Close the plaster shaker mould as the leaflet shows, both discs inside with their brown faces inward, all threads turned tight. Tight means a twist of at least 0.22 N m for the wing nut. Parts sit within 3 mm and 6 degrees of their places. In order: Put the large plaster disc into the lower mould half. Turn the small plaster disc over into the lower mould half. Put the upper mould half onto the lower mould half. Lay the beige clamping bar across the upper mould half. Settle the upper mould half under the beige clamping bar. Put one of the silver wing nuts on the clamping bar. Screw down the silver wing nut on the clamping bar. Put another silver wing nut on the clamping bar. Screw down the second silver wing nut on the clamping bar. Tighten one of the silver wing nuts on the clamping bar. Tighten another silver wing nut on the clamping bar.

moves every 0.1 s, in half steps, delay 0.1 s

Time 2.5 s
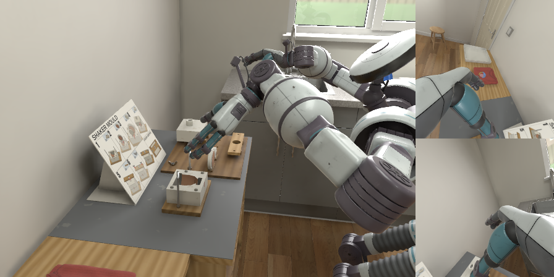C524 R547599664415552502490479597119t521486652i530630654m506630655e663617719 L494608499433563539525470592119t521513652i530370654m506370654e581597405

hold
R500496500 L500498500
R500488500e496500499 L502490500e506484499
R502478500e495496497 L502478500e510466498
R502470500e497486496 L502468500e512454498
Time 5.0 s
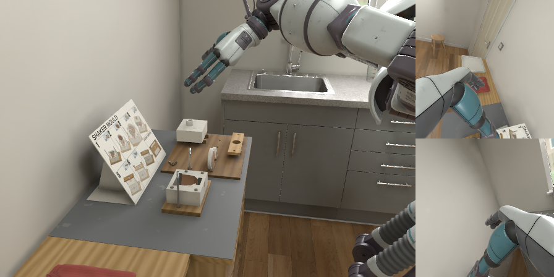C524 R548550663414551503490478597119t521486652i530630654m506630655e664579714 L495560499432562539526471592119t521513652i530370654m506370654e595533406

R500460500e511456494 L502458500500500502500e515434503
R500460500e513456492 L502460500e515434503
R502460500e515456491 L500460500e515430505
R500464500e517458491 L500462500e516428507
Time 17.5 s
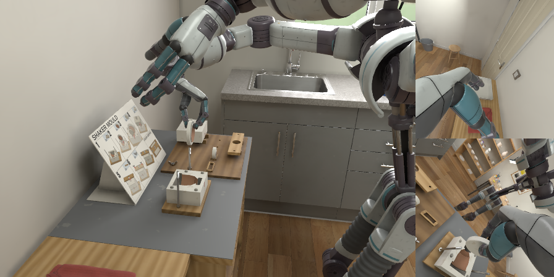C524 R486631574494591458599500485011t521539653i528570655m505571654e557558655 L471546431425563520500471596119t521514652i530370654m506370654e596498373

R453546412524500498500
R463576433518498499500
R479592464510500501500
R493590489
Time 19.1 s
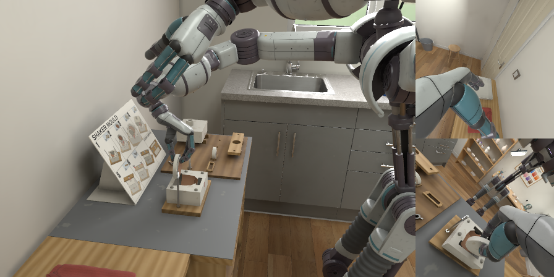C524 R476656557496596474599501486011t520539653i528570655m506571654e539568627 L471546431425563520501471596119t521514652i530370654m506370654e596498372

R502506500500504500500
R504510500500504500500
R504510500
R502510500500502500500
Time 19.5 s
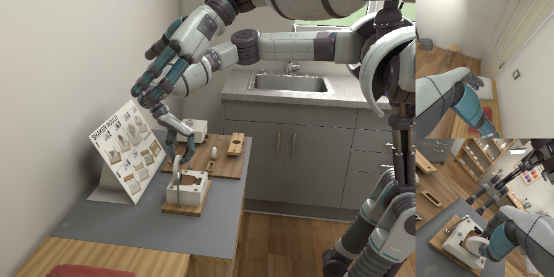C524 R477658557495596474599501484011t520539653i528570655m506571654e539569628 L471546431425563520501471596119t521514652i530370654m506370654e596498372

R500508500
R500508500500500502500
R500508500e498494500
R500508502502500502500e498494500
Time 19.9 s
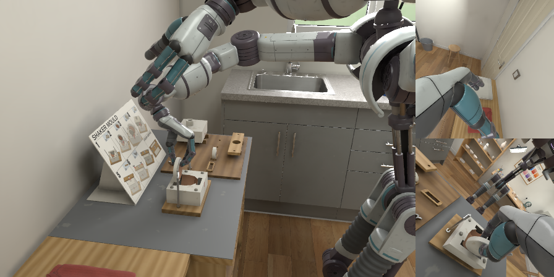C524 R477660557494596474599501483011t520539653i528570655m506571654e540570628 L471546430425563520501471596119t521514652i530370654m506370654e596498372

R498506500
R498506500500500502500
R498506500
R500506502
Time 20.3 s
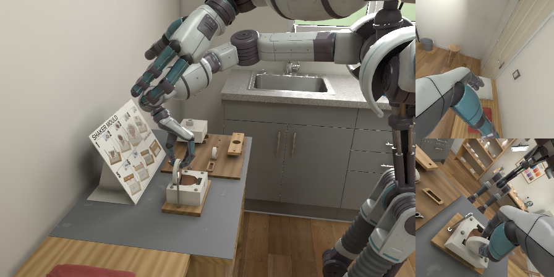C524 R476662557493596475599503483011t520539653i528570655m506571654e539570628 L471546430425563520501471596119t521514652i530370654m506370654e596498372

R500506502
R500508500
R498510500
R498512500
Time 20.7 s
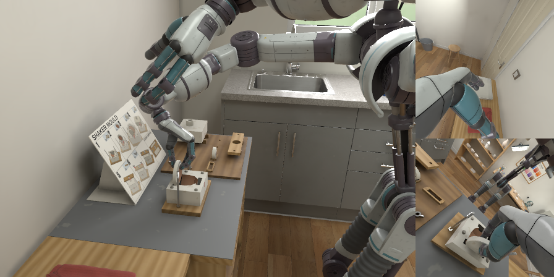C524 R476663557493596474599503483011t520539653i528570655m506571654e539570628 L471546431425563520501471596119t521514652i530370654m506370654e596498372

R500512500
R500510500
R500510500 L500500500
R500510500500500500500
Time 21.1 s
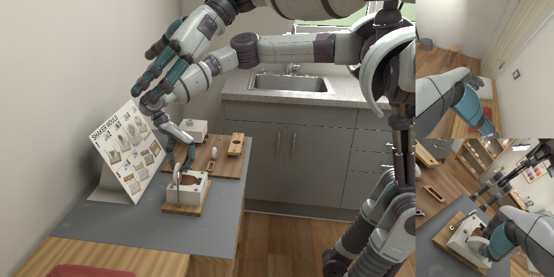C524 R476666557493596474599503483011t520539653i528570655m506571654e539572627 L471546431425563520501471596119t521514652i530370654m506370654e596498372

R500512500
R500510500500500498500
R500510500
R500508500
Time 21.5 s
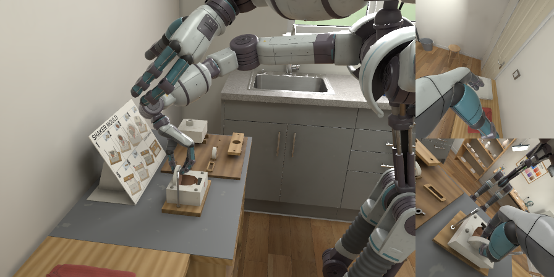C524 R476668557494597474599502483011t520539653i528570655m506571654e539574626 L471546431425563520501471596119t521514652i530370654m506370654e596498372

R500508502
R500508502500500498500
R502508500
hold
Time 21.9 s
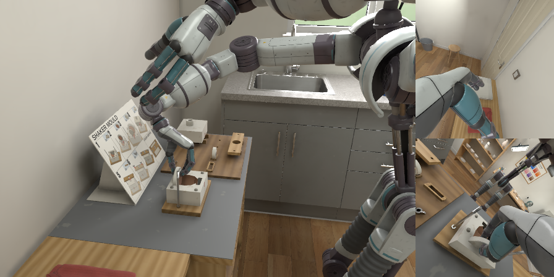C524 R476670557495597474599501483011t520539653i528570655m506571654e539575625 L471546430425563520501471596119t521514652i530370654m506370654e596498372

hold
Rt503520494i501485495m500495498
R500504500t501507498i500495498m500498499
R500502500t500499500i499500500m500501500
Ri499501500
R500498500i500501500m500501500
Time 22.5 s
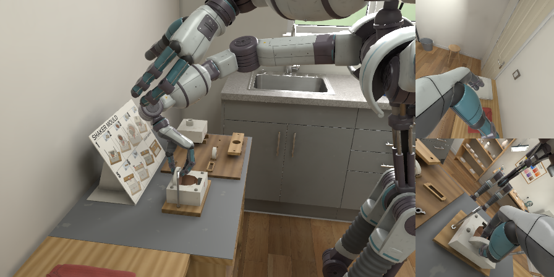C524 R476670557495597474599501483014t520537653i528571655m506572654e539575625 L471546430425563520501471596119t521514652i530370654m506370654e596498372

R500492500t501500500i500501500m500501500
R500474500t500498500i500503500m500503500
R502452502t501494500i500508499m500507500
R505424510502500502500t501491500i501512499m500510500
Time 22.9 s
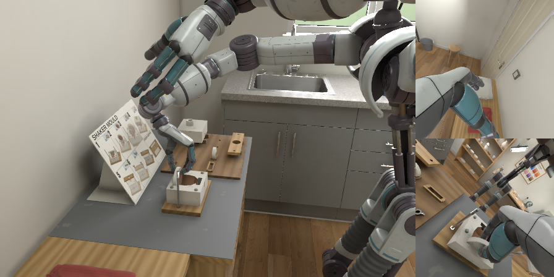C524 R476666557495597475599501483019t520535653i528574655m506575654e539574626 L470546431425563520501471596119t521514652i530370654m506370654e596499372

R514410525506502506500t501491499i501512499m500511500
R526416552511502513500t501496500e535422571
R538438579517502519500t501500500i501503500e549420586
R547462596520504524500t500502500
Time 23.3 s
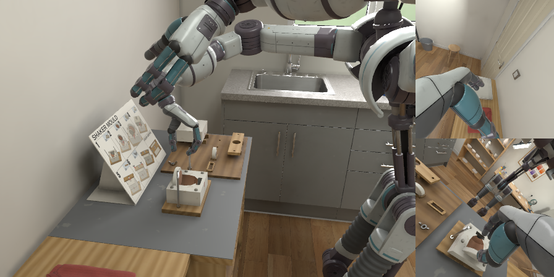C524 R480649565487597481598510483040t521527653i529587654m505587654e543561636 L471546430425563520501470596119t521514652i530370654m506370654e597498372

R550478602522504526500
R552490604518504523500
R550496606513502519500
R548510610501500512500e588492583
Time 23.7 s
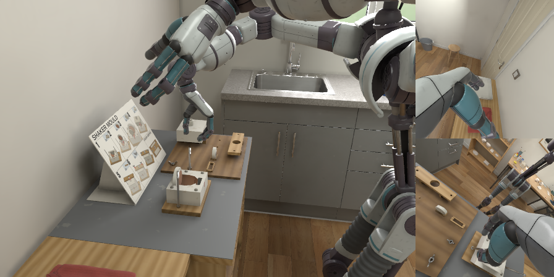C524 R490644589468595496593531483038t521529653i530587654m505587654e559548656 L471546431425563520501470596119t521514652i530370654m506370654e597499372

R545522612488498503500e592510579
R542532608474494494500
R536542603463492487500
R533548597459492485500
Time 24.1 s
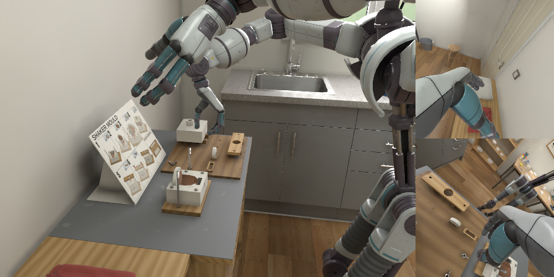C524 R500649611467593483594530481038t521529653i530587654m505587654e578550674 L471546430425563520501470596119t521514652i530370654m506370654e597498372

R531550593457492485500
R529550591457490483500
R529552589457490485500e512552505
R526556578461492487500
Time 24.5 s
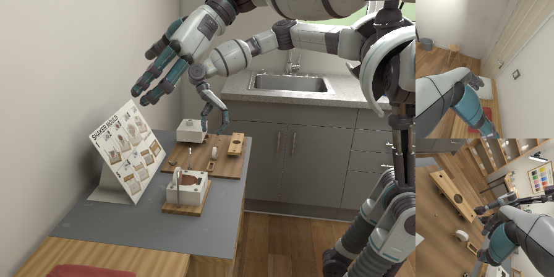C524 R507660631481585451598511481038t521529653i530587654m505587654e590564681 L471546431425563520501471596119t521514652i530370654m506370654e596498372

R523558562467494489500
R514548531481496492500
R506534506494498498500
R498518494500498500500
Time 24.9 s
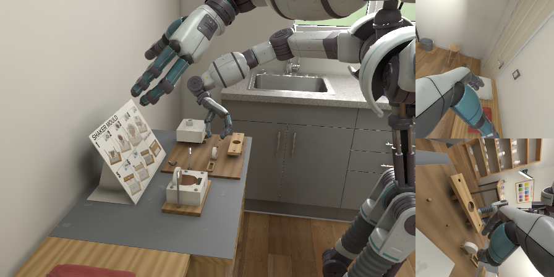C524 R512670641489574433599500483038t521529653i530587654m505587654e588575679 L471546431425563520501471596119t521514652i530370654m506370654e596498372

R500508494
hold
hold
hold
